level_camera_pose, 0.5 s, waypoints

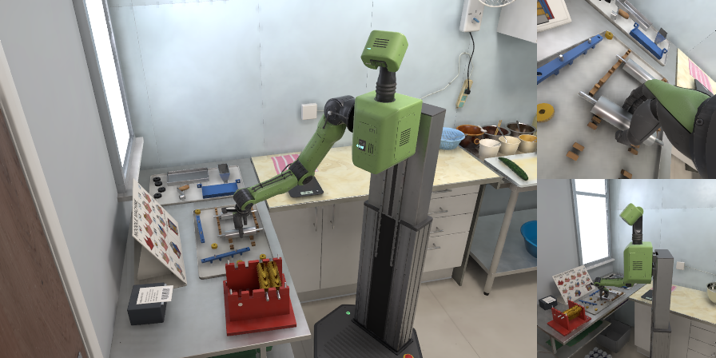R -158 1107 1519, 4 99 -14, -23 14 96, 41, tips 16 19 124, 24 75 125, 6 75 125, -10 40 66. Base. Camera 1973, -2 49 87, 100 3 0
R461777630504599486477514596041t500500500i500500500m500500500r500500500 B500500500

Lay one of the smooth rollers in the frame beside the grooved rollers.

R460777630503599486477514596032t499504500i500495500m500495500
